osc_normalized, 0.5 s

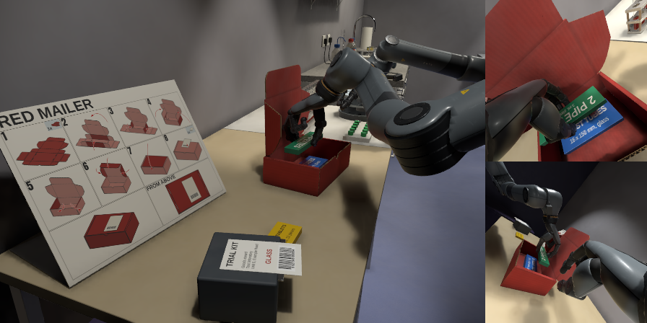R 545 -278 159, 28 48 -83, 42 71 56, 4, tips 17 32 123, 25 61 125, 6 44 75, -13 40 67. L 593 -61 101, -1 1 -100, -99 15 1, 34, tips 17 -24 123, 26 -75 124, 6 -75 124, -13 -42 57. Base. Camera 354 867 404, 39 -85 -36, -91 -41 -1

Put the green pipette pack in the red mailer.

[0.000, 0.000, 0.000, 0.000, 0.000, 0.000, 0.91, 0.000, 0.000, 0.000, 0.000, 0.000, 0.000, 0.000, 0.000, 0.000, 0.000, 0.000, 0.000, 0.006, -0.025, -0.328, 0.000, 0.000, 0.000, 0.60, 0.000, 0.000, 0.000, 0.000, 0.000, 0.000, 0.000, 0.000, 0.000, 0.000, 0.000, 0.000, 0.000, 0.000, 0.000]
